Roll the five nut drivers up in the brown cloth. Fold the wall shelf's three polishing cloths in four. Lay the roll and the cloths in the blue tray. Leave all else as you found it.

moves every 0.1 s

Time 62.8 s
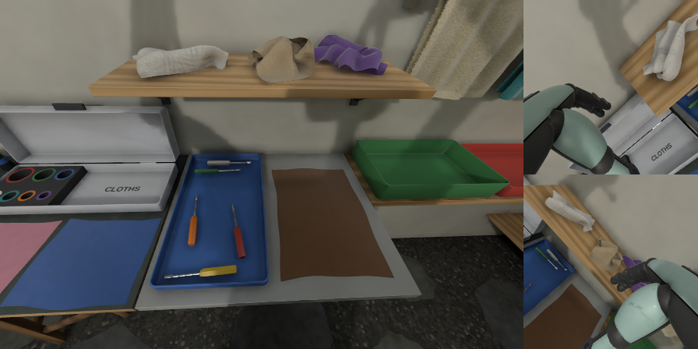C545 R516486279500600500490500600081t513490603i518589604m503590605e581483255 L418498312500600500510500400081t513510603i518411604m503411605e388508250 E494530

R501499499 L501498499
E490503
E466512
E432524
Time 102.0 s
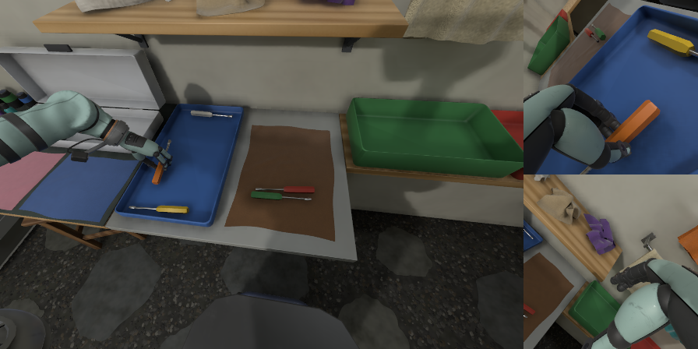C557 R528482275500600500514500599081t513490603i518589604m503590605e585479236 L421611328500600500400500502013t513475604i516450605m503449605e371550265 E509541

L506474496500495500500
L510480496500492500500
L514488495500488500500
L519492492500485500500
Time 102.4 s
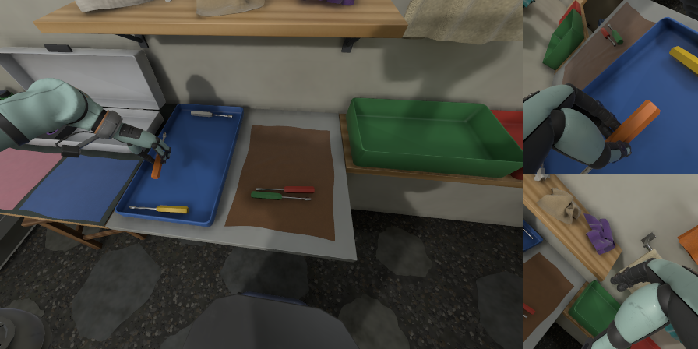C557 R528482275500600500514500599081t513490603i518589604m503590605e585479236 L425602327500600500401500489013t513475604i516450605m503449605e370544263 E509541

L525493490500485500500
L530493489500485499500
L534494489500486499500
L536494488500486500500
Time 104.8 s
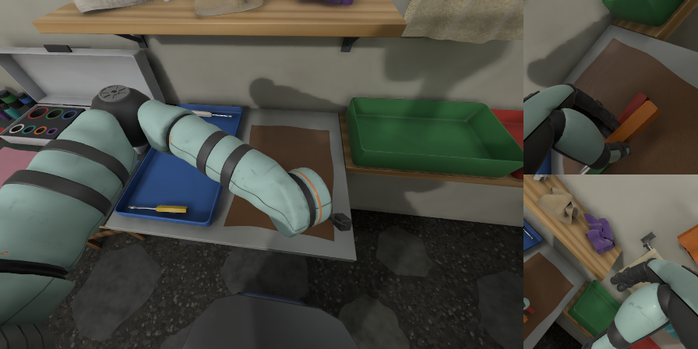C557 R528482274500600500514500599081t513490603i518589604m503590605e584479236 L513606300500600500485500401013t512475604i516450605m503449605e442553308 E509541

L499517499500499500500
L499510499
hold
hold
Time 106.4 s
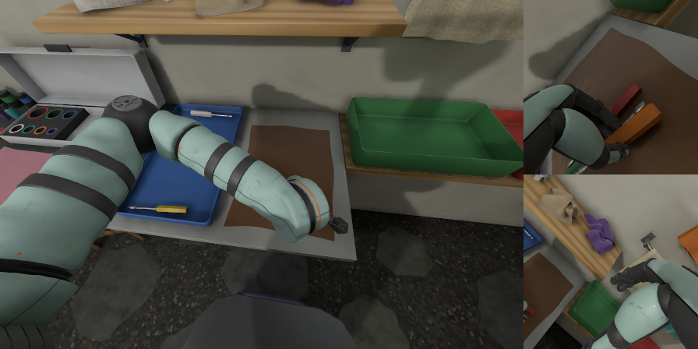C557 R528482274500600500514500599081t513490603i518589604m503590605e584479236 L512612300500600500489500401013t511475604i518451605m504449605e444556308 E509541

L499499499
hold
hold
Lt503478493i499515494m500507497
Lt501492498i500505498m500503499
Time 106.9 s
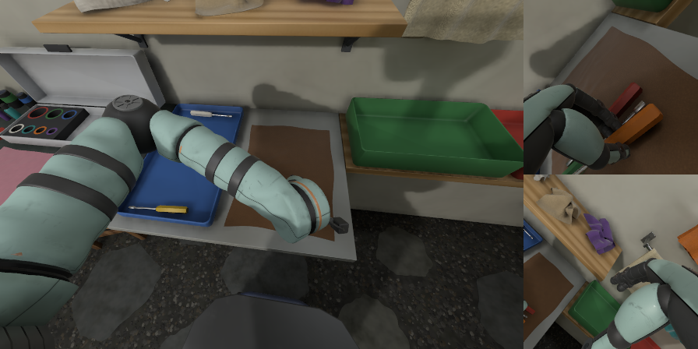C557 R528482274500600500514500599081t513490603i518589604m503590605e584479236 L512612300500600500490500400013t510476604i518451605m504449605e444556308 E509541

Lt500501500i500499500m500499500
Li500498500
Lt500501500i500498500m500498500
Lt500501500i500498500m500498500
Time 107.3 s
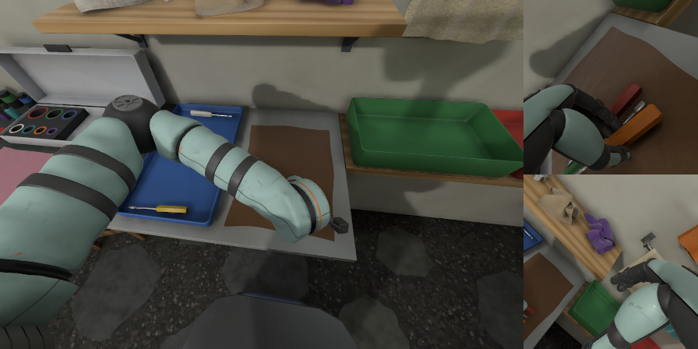C557 R528482274500600500514500599081t513490603i518589604m503590605e584479236 L512612300500600500490500400018t510478605i518449605m503447605e444556308 E509541

Lt501505500i500494500m500494500
Li500492500m500493500
Lt502503500i500493500
hold
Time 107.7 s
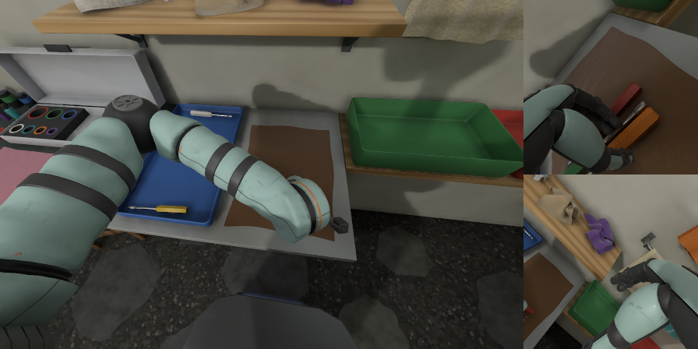C557 R528482274500600500514500599081t513490603i518589604m503590605e584479236 L512612300500600500490500400028t511482605i518442605m503441605e444556308 E509541

hold
hold
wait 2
L499490499
L499481500e499490500
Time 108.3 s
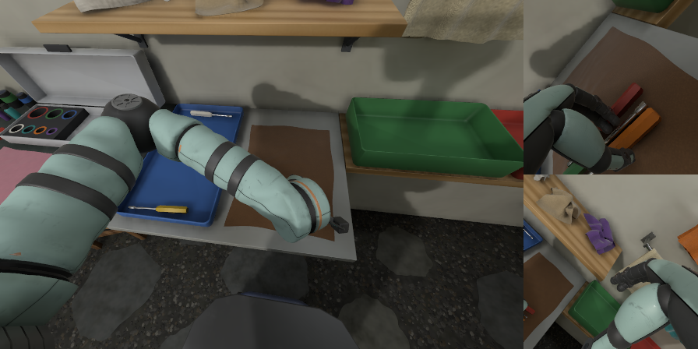C557 R528482274500600500514500599081t513490603i518589604m503590605e584479236 L512611299500600500490500400030t512482605i518440605m503440605e444555308 E509541

L499478501e497488501
L497479503501500500500e495488501
L493483509
L488488514501500500500
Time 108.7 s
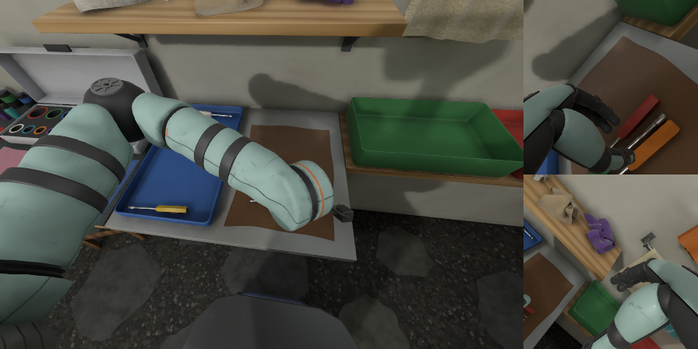C557 R528482274500600500514500599081t513490603i518589604m503590605e584479236 L511602302500600501490501400030t512482605i518440605m503440605e441549308 E509541

L482492520501500500500
L478493525502500500500
L474493529
L471494532502500500500
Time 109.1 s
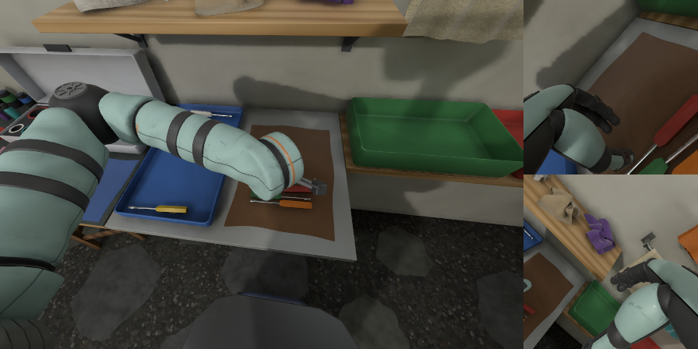C557 R528482274500600500514500599081t513490603i518589604m503590605e585479236 L502599313500600503490503401030t512482605i518440605m503440605e427551307 E509541

L469494535
L467495537502500500500
L467496538
L467497538502500500500
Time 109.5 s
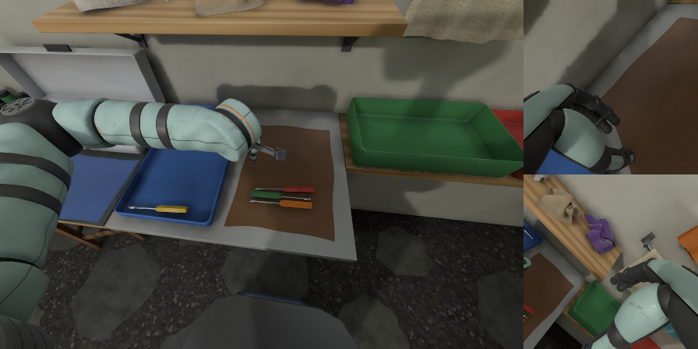C557 R528482274500600500514500599081t513490603i518589604m503590605e585479235 L489598328500600505490505401030t512482605i518440605m503440605e410553302 E509541

L469497536
L470497534502500500500
L472498532503500500500
L474499530
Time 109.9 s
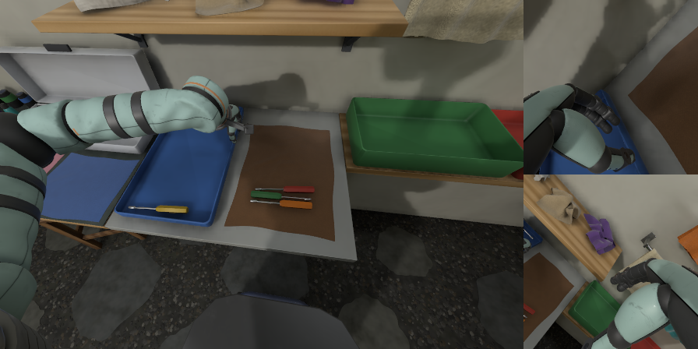C557 R528482274500600500514500599081t513490603i518589604m503590605e585479235 L474597346501600507490507401030t512482605i518440605m503440605e399554297 E509541

L475500530502500500500
L475501530
L476501530502501500500
L476502530503501499500
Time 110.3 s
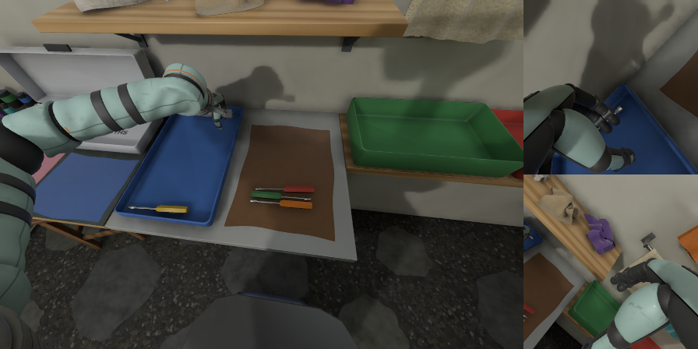C557 R528482274500600500514500599081t513490603i518589604m503590605e585479235 L463598360501600509489509401030t512482605i518440605m503440605e395555294 E509541

L475503529
L475503529502500500500
L476504530
L476505530502500500500
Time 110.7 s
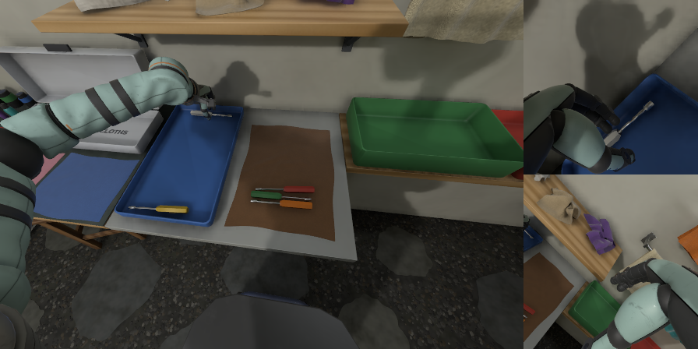C557 R528482274500600500514500599081t513490603i518589604m503590605e585479235 L453600372502599511489511401030t512482605i518440605m503440605e395557293 E509541

L478505527503501500500
L481505524
L486504518
L490502512
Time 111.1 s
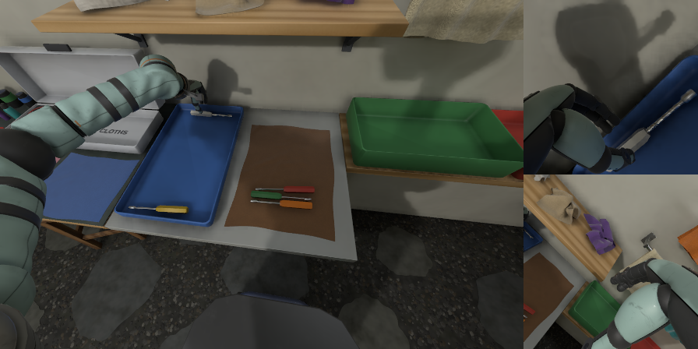C557 R528482274500600500514500599081t513490603i518589604m503590605e585479235 L443603385502599513488513402030t512482605i518440605m503440605e397559295 E509541

L495500506501500500500
hold
hold
hold
hold
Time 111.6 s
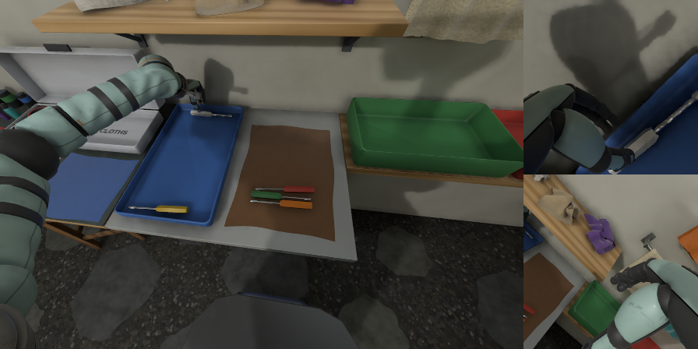C557 R528482274500600500514500599081t513490603i518589604m503590605e585479235 L441604387502599514488514402030t512482605i518440605m503440605e398560295 E509541

L501498498
L502498498
hold
hold
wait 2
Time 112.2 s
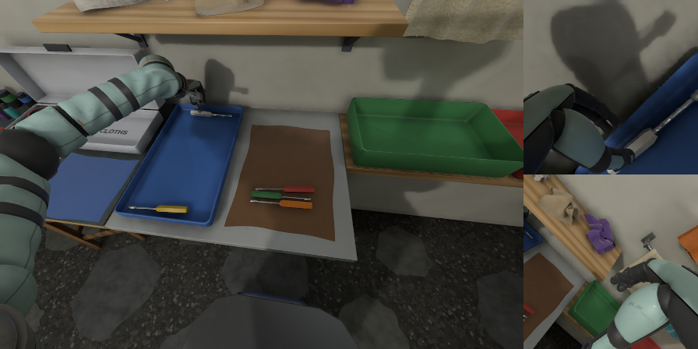C557 R528482274500600500514500599081t513490603i518589604m503590605e585479235 L442604387502599514488514402030t512482605i518440605m503440605e398560295 E509541

L501500499
L501502500
L501503500
L501504500500501500500
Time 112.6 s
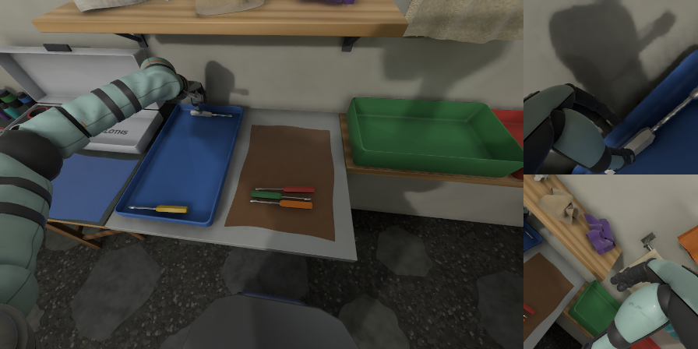C557 R528482274500600500514500599081t513490603i518589604m503590605e585479235 L442606387502599514487514402030t512482605i518440605m503440605e398561295 E509541

L501504500
L501503500
L501503499501501500500
L501503499
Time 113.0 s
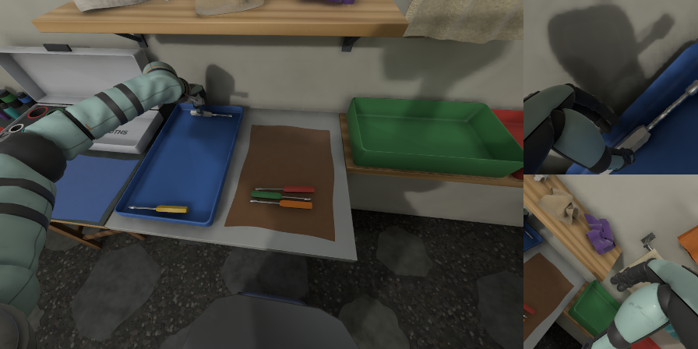C557 R528482274500600500514500599081t513490603i518589604m503590605e585479235 L442608388502599514486514402030t512482605i518440605m503440605e398562295 E509541

L501504499
L500504499
L500504499
L501504499
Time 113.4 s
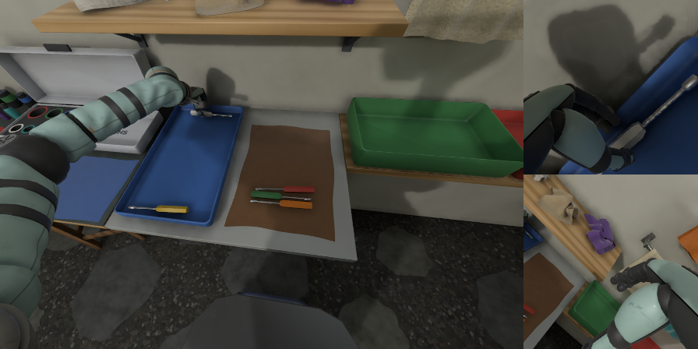C557 R528482274500600500514500599081t513490603i518589604m503590605e585479235 L442611388502599514486514402030t512482605i518440605m503440605e399563295 E509541

L501503499
L500504499
L500506500m500498501
L501506500m500497501
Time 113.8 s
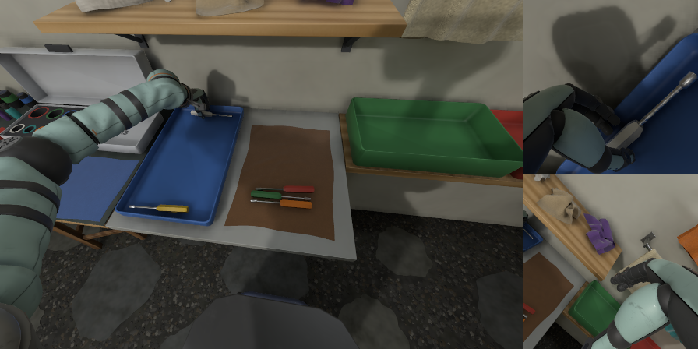C557 R528482275500600500514500599081t513490603i518589604m503590605e585480236 L442612389502599515486516402029t512482605i518440605m504442604e399564296 E509541

L501499500m500496501
Lm500495501
hold
L500499498m500497501
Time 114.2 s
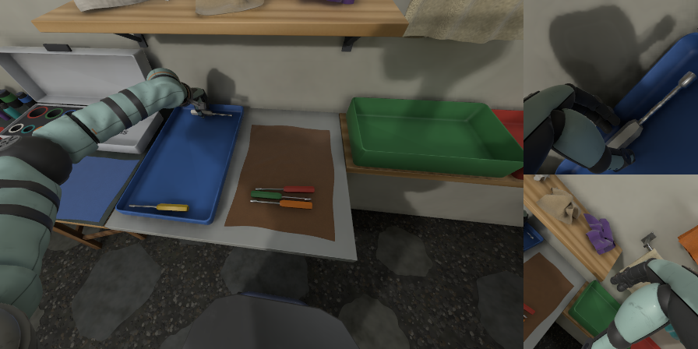C557 R528482275500600500514500599081t513490603i518589604m503590605e585479236 L442611388502599515486515402030t512482605i518440605m503439605e399564295 E509541

hold
hold
hold
L501499499
L501499498
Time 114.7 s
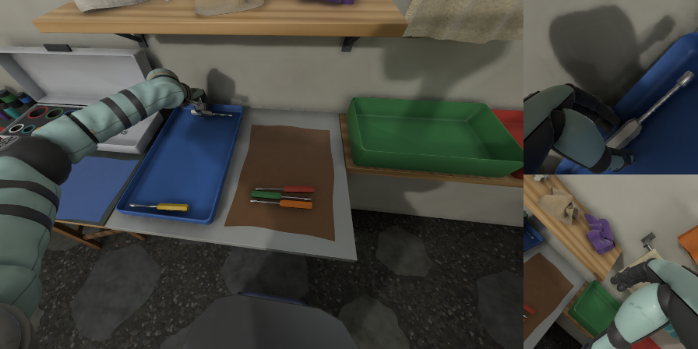C557 R528482274500600500514500599081t513490603i518589604m503590605e585479236 L442611388502599515486515402031t512482605i518440605m503438606e399564295 E509541

L501500497499500501500m500500501
L501501496m500501500
L501502496499501500500m500502500
L500501497
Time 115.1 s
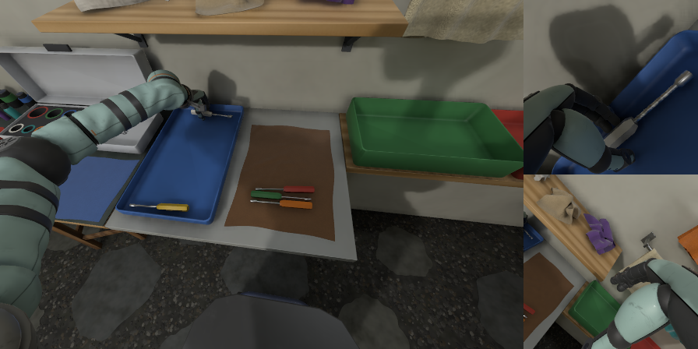C557 R528482274500600500514500599081t513490603i518589604m503590605e585479235 L442613387502599513485514402031t512482605i518440605m503438606e399564295 E509541

L499500497m500501499
L500500496
L500501496
hold
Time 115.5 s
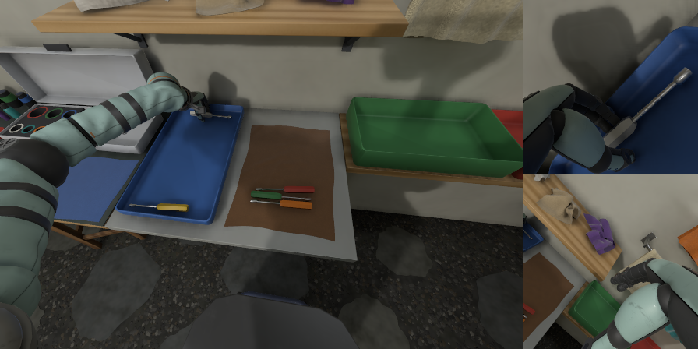C557 R528482274500600500514500599081t513490603i518589604m503590605e585479235 L442613386502599513485514402030t512482605i518440605m503439605e398564295 E509541

hold
hold
Lt500495500i500504500m500504500
Lt500494500i500505500
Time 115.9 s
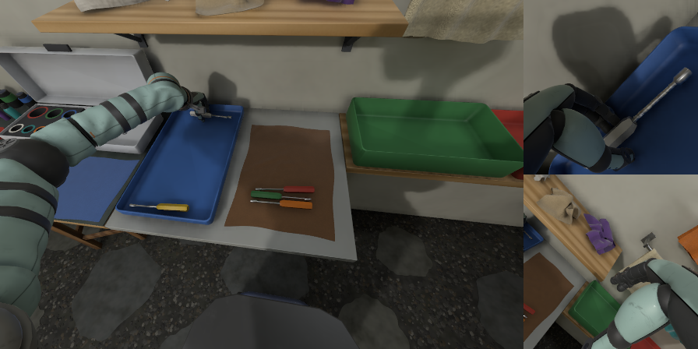C557 R528482274500600500514500599081t513490603i518589604m503590605e585479235 L442613386502599513485513402026t512480605i518442605m503441605e398564295 E509541

Li500505500m500505500
Lt500495500i500505500m500505500
Lt500495500i500505500m500505500
Lt500495500i500505500m500505500
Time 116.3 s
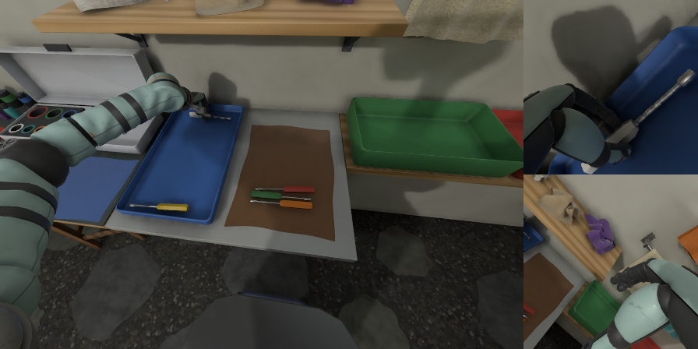C557 R528482274500600500514500599081t513490603i518589604m503590605e585479235 L442614386502599513485513402017t512476605i518447606m503446605e398565294 E509541

Lt500496499i500502500m500501500
Lt502485495i499508497m500504498
Lt503475489i499515493m500507496
Lt503471487i499518492m500509496
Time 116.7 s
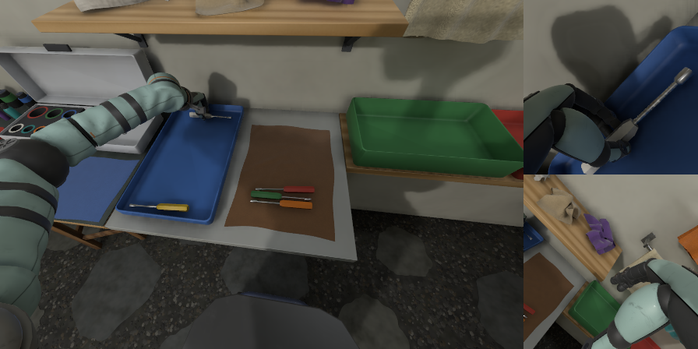C557 R528482274500600500514500599081t513490603i518589604m503590605e585479235 L442614386502599513485513402013t513473604i518448605m503447605e398565294 E509541

Lt503473487
Lt503473487i499519492m501510496
hold
Lt503473488
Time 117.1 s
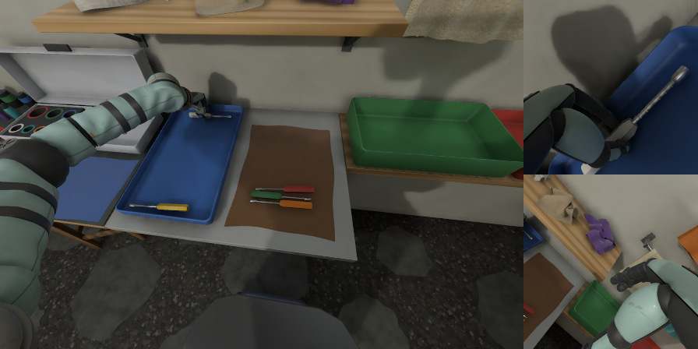C557 R528482274500600500514500599081t513490603i518589604m503590605e585479235 L442614386502599513485513402013t513473604i516447605m504447605e398565294 E509541

hold
L501495499
L501487498
L501479497
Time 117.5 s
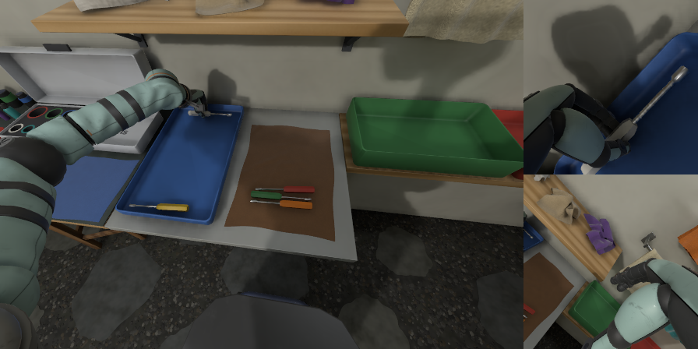C557 R528482274500600500514500599081t513490603i518589604m503590605e585479235 L442610386502599513485513402013t513473604i516448605m504447605e398564294 E509541

L501474495500499500500
L502474493
L505482489
L509489484
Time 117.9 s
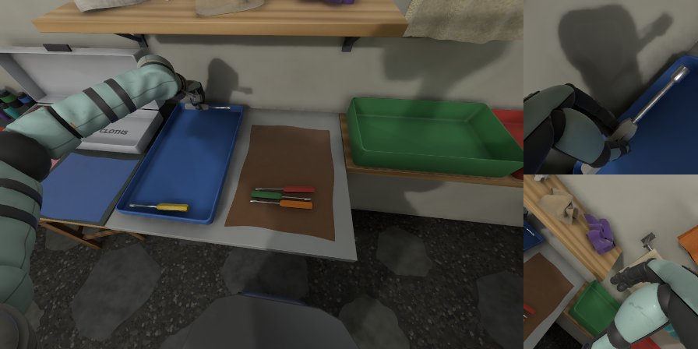C557 R528482274500600500514500599081t513490603i518589604m503590605e585479235 L444602382502599513486514402013t513473604i516448605m504447605e395559294 E509541

L513492479
L517493474t502473488
L521494469
L525495465
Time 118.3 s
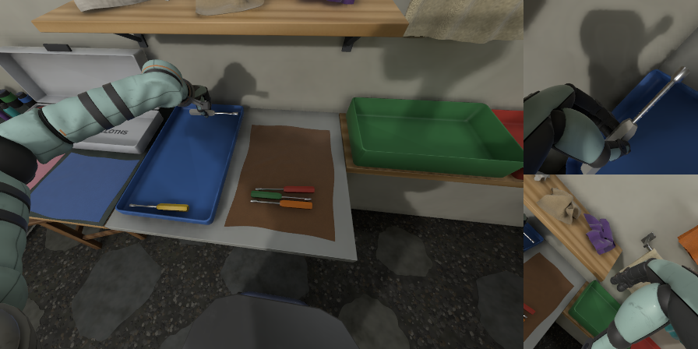C557 R528482274500600500514500599081t513490603i518589604m503590605e585479235 L452600370502599514486514402013t513473604i516448605m504447605e392558291 E509541

L527495463
L528495461
L529496460
L529497460e506498505
